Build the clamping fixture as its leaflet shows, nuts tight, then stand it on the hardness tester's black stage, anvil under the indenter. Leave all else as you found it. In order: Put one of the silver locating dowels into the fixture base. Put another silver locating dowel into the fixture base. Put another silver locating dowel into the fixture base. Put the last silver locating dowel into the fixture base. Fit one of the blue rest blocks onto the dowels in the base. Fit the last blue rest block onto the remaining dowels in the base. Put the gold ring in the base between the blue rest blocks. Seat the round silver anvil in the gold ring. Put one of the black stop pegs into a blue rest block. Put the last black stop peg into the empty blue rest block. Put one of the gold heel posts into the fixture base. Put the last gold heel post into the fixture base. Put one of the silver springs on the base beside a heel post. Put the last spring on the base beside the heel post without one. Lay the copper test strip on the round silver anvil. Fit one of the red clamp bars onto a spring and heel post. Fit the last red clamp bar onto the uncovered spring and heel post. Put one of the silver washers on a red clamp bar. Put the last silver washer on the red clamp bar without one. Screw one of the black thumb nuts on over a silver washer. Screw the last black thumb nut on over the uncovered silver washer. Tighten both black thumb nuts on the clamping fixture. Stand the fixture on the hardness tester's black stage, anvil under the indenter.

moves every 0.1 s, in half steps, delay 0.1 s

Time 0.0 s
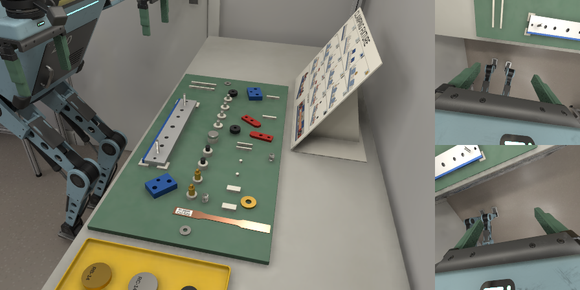C537 R418583410500600500470500405110e343541403 L459589505500600501469501405110e470546580

hold
B501499500
B503495501
B507491502
B511486503
B514481504
B516477506
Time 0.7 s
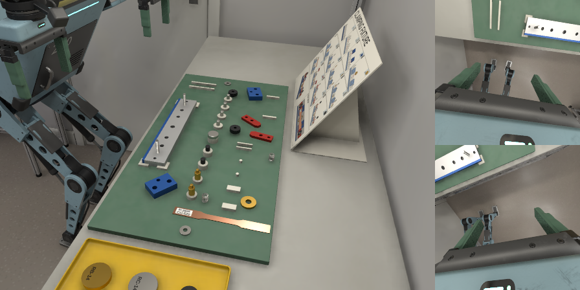C537 R421583406500600500470500404110e346541396 L461589501500600500469500405110e472546574

B519474506
B522472507
B524469507
B525466508
B526464508
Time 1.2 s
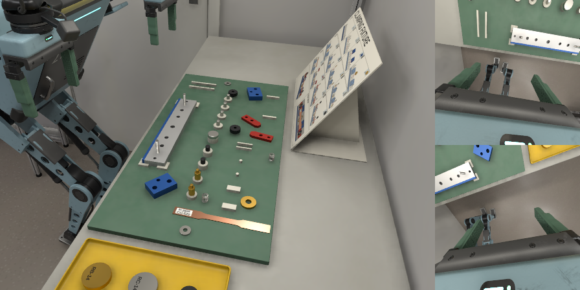C537 R431583389500600500473500404110e357541377 L469589485500600500472500404110e478546558

B527464509
B528463509
B527464509
B527464508
B526465508
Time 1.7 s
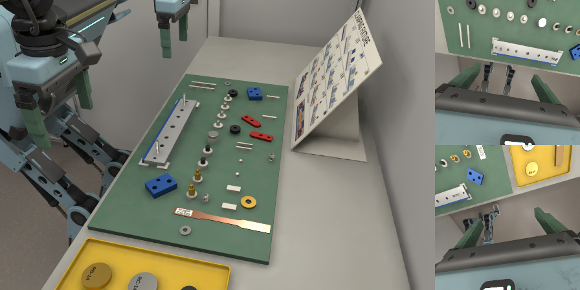C537 R444583367500600500476500403110e371541353 L479589465500600501475501403110e486546539

B524467508
B522470507
B520473506
B518477505
B515480505
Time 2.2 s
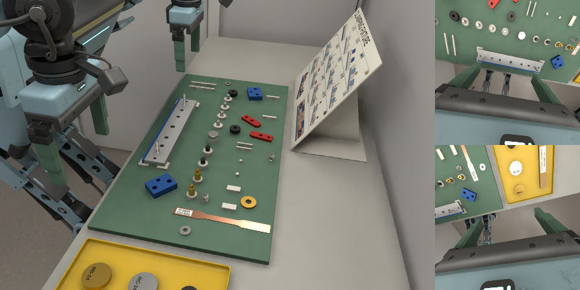C537 R455583350500600500479500402110e382541335 L487589448500600501478501403110e492546523

B512484504
B509488503
B505493502
hold
hold
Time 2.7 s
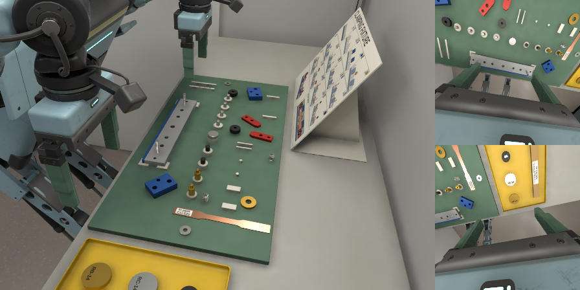C537 R461583343500600500480500402110e386541328 L491589441500600501479501402110e495546518

hold
hold
hold
hold
R498500499
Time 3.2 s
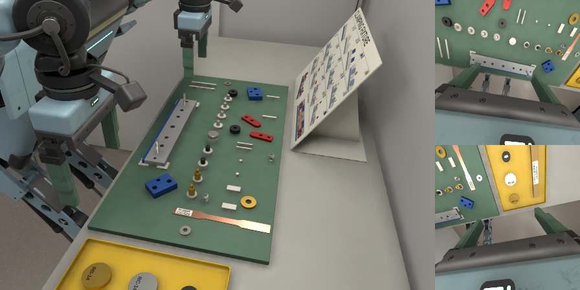C537 R460583343500600500480500402110e386541328 L491589442500600501479501402110e494546518

R497502497
R495504495502500499500
R494506492e488508497
R492510490505500497500e486510496
R489512487505498497500e483518493
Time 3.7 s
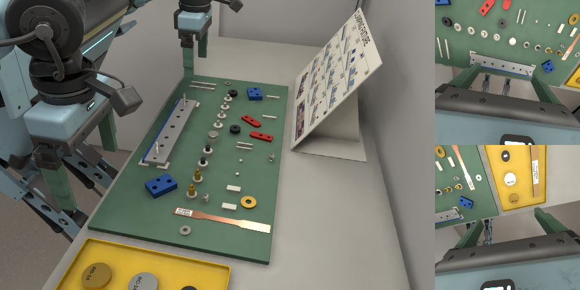C537 R459584342501600501480502402110e384544327 L491589442500600501479500402110e494546518

R487514486505498497500e482526491
R487518486507498498500e482528491
R489522487509496496500e482530491
R491524489509494496500e482532491
R491528493509494496500e482540489
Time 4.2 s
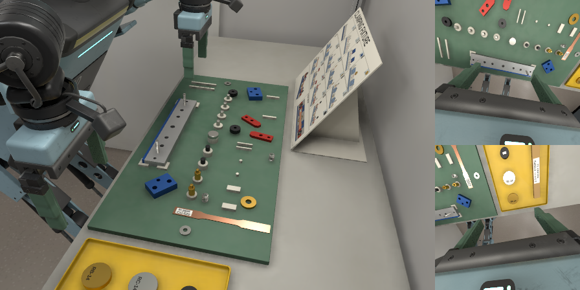C537 R456589338504600509483509402110e379552325 L491589442500600501479500402110e495546518

R493532496510492494500e487546488
R496536499512490495500e491546489
R500538506512486495500
R507538512512484493500e505554489
R511538520512482493500e507556489
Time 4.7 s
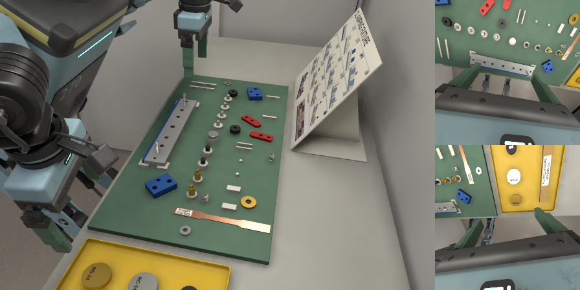C537 R455599339508598520494520402110e377566322 L491589442500600501479500402110e494546518

R516538525512478493500e515556490
R522538533510476492500e524552490
R527534538510474492500e529550493
R529532545508470492500e539546494 Le500500500
R531528552507468491500e545540496
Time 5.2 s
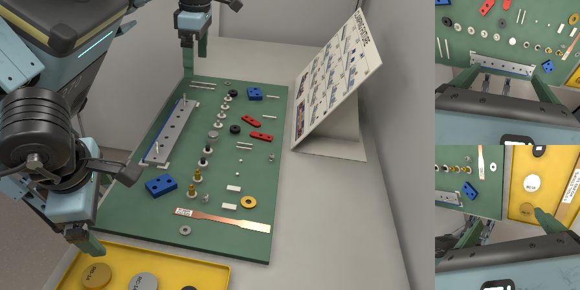C537 R461609347508594532517531406110e384580320 L491589442500600501479500402110e494546518

R537522556505466491500e552534498
R536518560503464490500e554530500
R535512561501464490500e559522504
R533510563498464491500e561510504
R531506562496462491500e564502507
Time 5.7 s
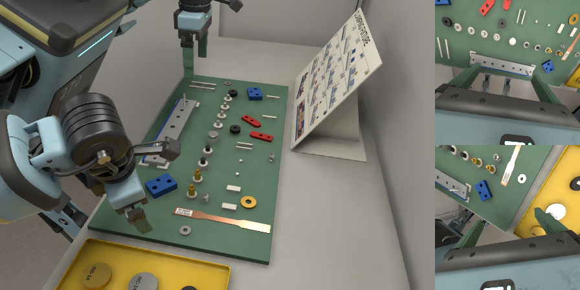C537 R470614363505593537550530419110e400586320 L491589442500600501479501402110e495545518

R529502560494462492500e566496510
R526500557492464492500e561486511
R523500554490464491500e557480511
R520496549488466492500e555476513
R517494544487468494500e555470517
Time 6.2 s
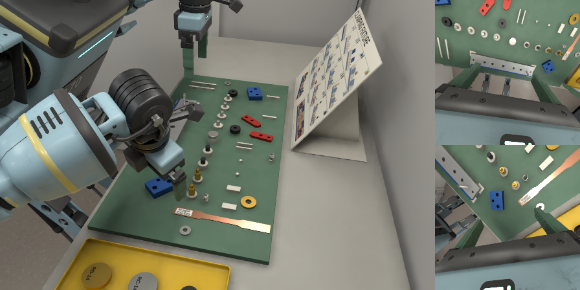C537 R478614378500595530577519440110e417583323 L491589442500600501479501402110e494546518

R514496539485468494500e546470515
R512496532485470494500e545468518
R509496527485474494500e537470516
R508494523485478494500e533466517
R507496519485480496500e531464517
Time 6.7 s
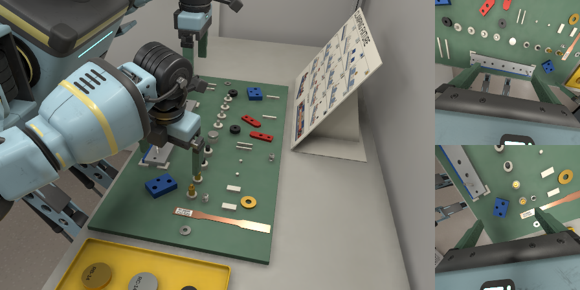C537 R481613388498599516592508462110e428574328 L491589442500600501479501402110e495546518

R506496514486482496500e524468517
R505496512488484499500e519472514
R504494507490486497500e513470512
R503498505490488497500
R503498503492492498500
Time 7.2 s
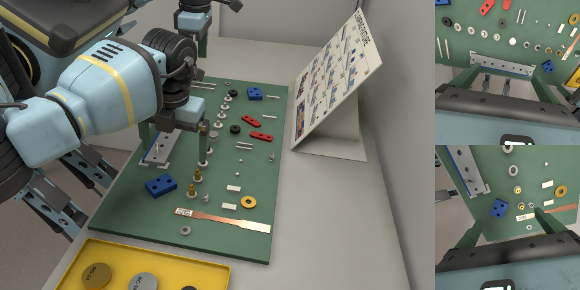C537 R483612391500600504597501476110e433566331 L491589442500600501479501402110e494546518

R501498502494494500500e507486506
R501498502
hold
R500500500
hold
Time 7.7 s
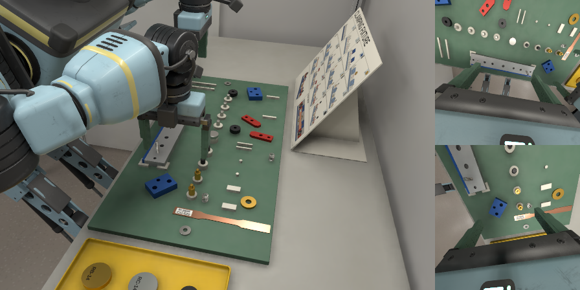C537 R483612392500600500598500479110e435564332 L491589442500600501479501402110e495546518

hold
L503504505500492500497
R499500502500500500497 L507510512500480500489
R504502509 L512520524500464500500
R509506521500500500487 L518530534500446500487
R514512541 L525540546500428500500
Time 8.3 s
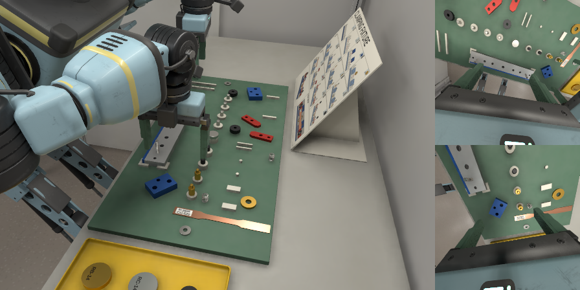C537 R483612393500600500598500479100e436565334 L493592446500600501499501400092e495547523

R521516560501500498485 L529548554500414500486e501504556
R528520578 L530550558500410500500e498504560
R531524589498500499483 L530548558500408500486e497506555
R534526594 L532550558500406500500e497510555
R534526596500498500483 L532550558500406500487e495512555
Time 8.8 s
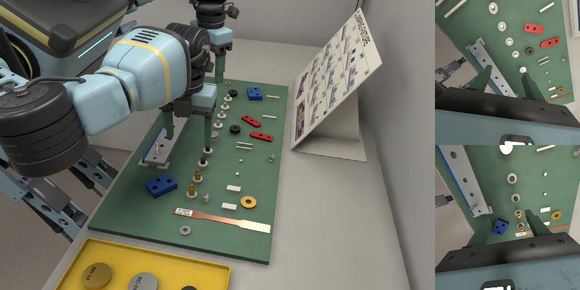C537 R490617412500600499598500479065e454564348 L501606460499600501573501432059e495549539

R534528596 L530552558500406500500e494514552
R534526596501500498484 L530550558500406500486e493514550
R534524596 L530550558500408500500e491512549
R532524594501500498489 L528548555500412500491
R530522581e534506582 L524542548501422498500
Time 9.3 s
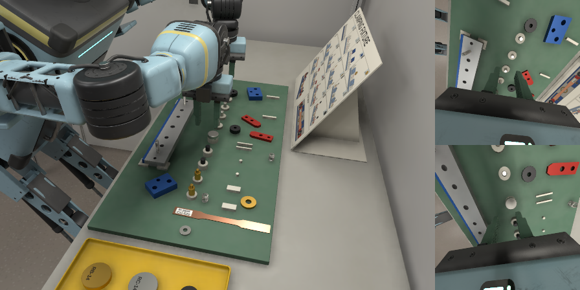C537 R500624439500600499598500480028e469568372 L509620477499600501599501513025e493553552

R525518567500500500496 L520534541501436498500
R516512546 L513522527500456500500
R510508525 L508512515500474500500
R506504510 L504506507502488501500
L499502502502498501497
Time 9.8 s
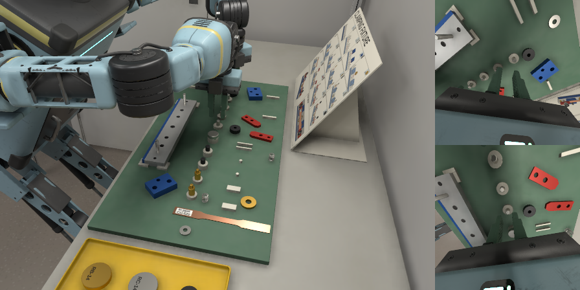C537 R505628452500600499598500480021e473569383 L513626485499600500583500555024e492555557

R500500500
hold
hold
R500510500
R501522502
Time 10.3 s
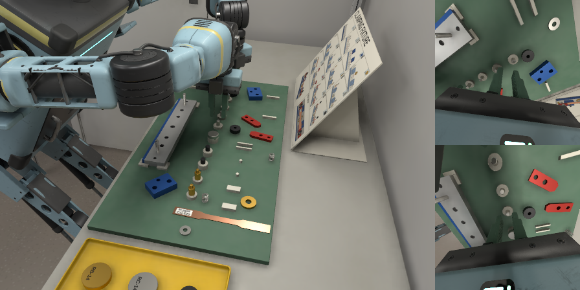C537 R505629453500600499598500480021e473570383 L513627485499600501583500555021e492555557

R502528501
R502524501
R500516500
hold
hold
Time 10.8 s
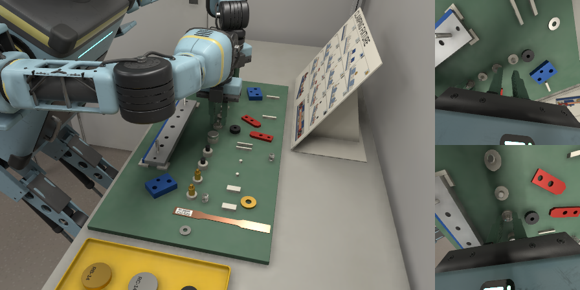C537 R505634453500600499598500480021e473573384 L513627485499600501583500555021e492555557

R500498500500500500479
hold
hold
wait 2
R500496500
R500492500
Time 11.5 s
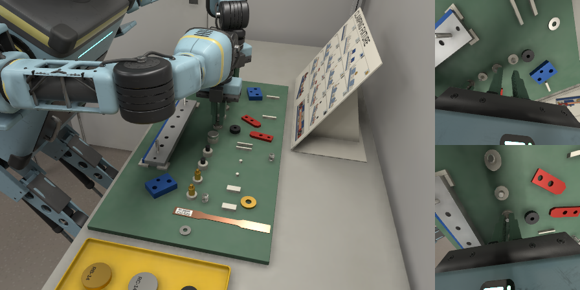C537 R505634453500600499598500480008e473572384 L513627485499600501583500555021e492555557

R500484500
R500480500 L501500498
R499480498 L498502493
R493482494 L495506486
R479486484 L492510477
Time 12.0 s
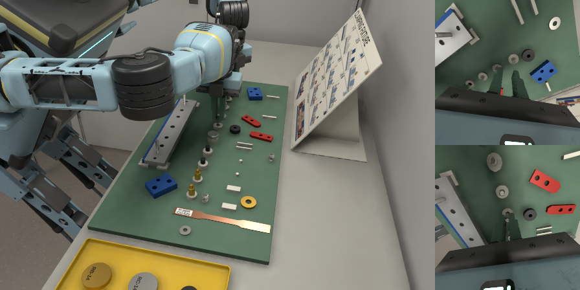C537 R505629453500600499598500480008e473570383 L513627484499600501583500555021e493555555

R464490472e488488461 L490512470500502500500
R449494459e481482447 L491510473
R437496450e477488440 L495506482
R428498445e471496430 L496504493
R427498443e469496431
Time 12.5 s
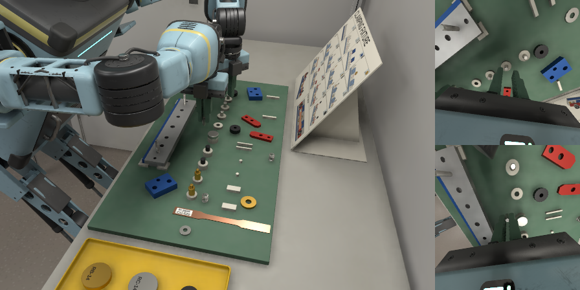C537 R492627442501600499598499480008e467567368 L511629478499600501584500555021e495556550

R427498443e464496434 L498500499
R429500443e463496440
R438500452
R452500462
R468500475
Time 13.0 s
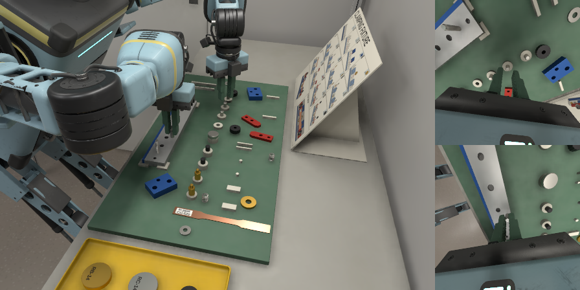C537 R474627428501600499598499480008e457566352 L510629477499600501584500555021e495556550

R481500485
R491500493
hold
hold
R500500500
hold
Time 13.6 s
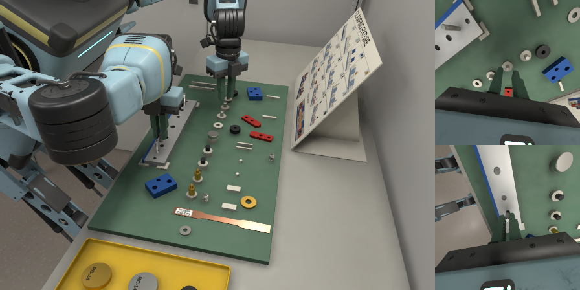C537 R470627425500600499598499480008e456566350 L510629477499600501584500555021e495556550

hold
R500506500 L500512500498502499500
R502512501 L500524500496502499500
R502514501 L499528502
R502512501 L500526500
R500512500 L500516500
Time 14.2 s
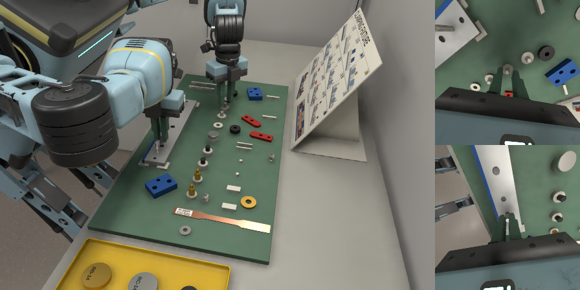C537 R470630425500600499598499480008e456568350 L510635478499600500584501554021e496559551

R500514500
R500514500 L500500500
R500512500
R500508500
hold
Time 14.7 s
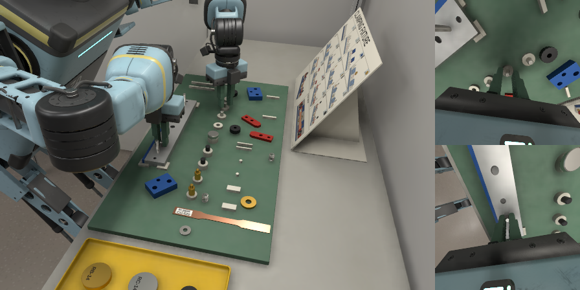C537 R470633425500600499598499480008e456570350 L510636478500600499584501554021e496559551

L500500500500500500480
hold
hold
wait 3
R500502500502498501510
hold
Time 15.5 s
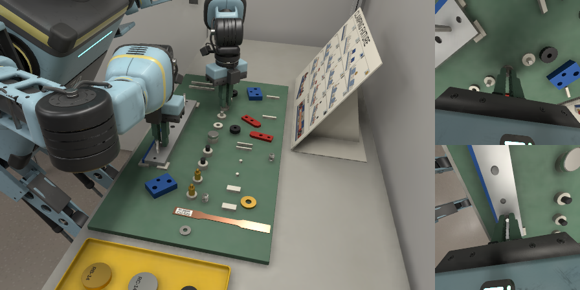C537 R470633425500600499598499480008e456570350 L510636478500600499584501554009e496559551

R500502500500500500500
hold
R500498500 L500498500
R500494500 L500494500
R500488500 L500486500
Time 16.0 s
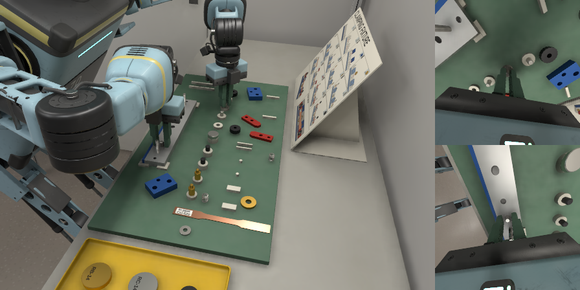C537 R470633425500600499598500480018e456570350 L510635478500600499584501554009e496559551

R500482500 L500482500
R500476500 L496480499
R503472503 L490478497e495480496
R514476510e507480512 L475480493e495480496
R525484521 L452486485e498486491
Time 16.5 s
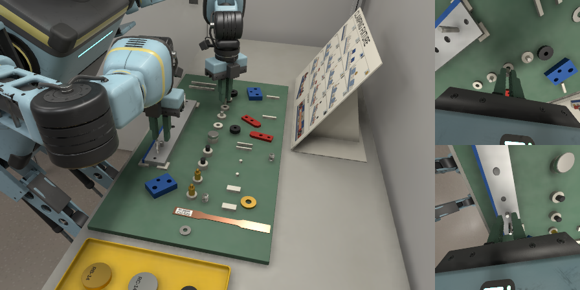C537 R471627426500600499598500480018e456566351 L509630477500600499584500554009e494555551

R528492526500500500503 L429494479e500484485
R523498521 L410498471
R513500512 L405498470
R505500504 L412500472
L433500480
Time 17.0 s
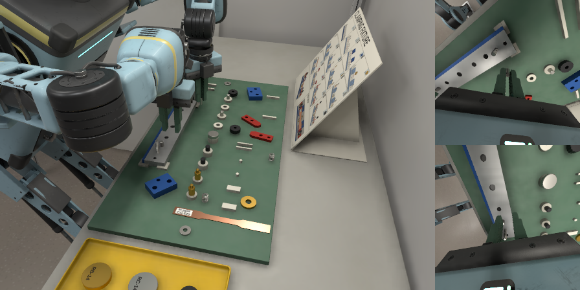C537 R476625431500600499598500480021e460565356 L487629471500600500584500554009e495551543

L458500488
L479500494
L493500496
L499500498
hold
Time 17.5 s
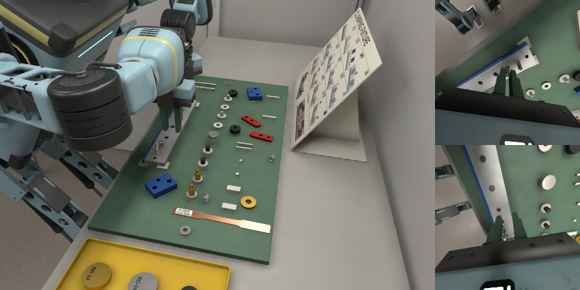C537 R477625431500600499598499480021e460565356 L479629468500600500584500554009e495550540

hold
hold
L500508500
L500516500e502502494
L500518500
L500514500
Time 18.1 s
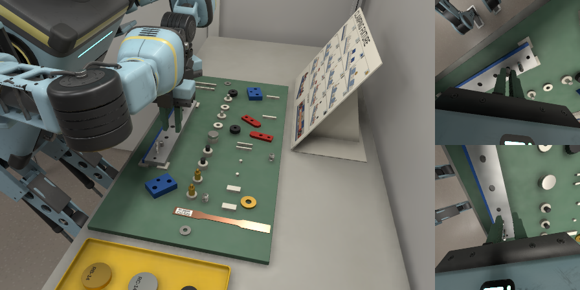C537 R477625431500600499598499480021e460565356 L479631468500600500584501554009e496551539

L499516502
L500518500
L501514498
hold
L500502500500498500500
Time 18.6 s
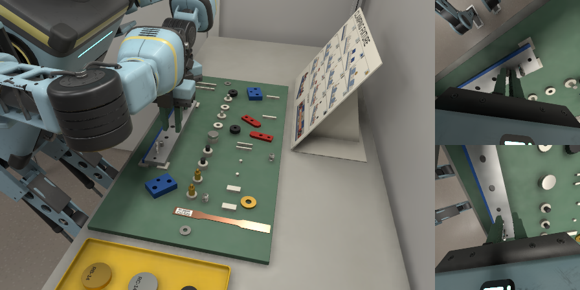C537 R476625431500600499598499480021e460565356 L479634468500600500584500554009e497553539

hold
L500502500500500500500
L500502500500500500510
hold
hold
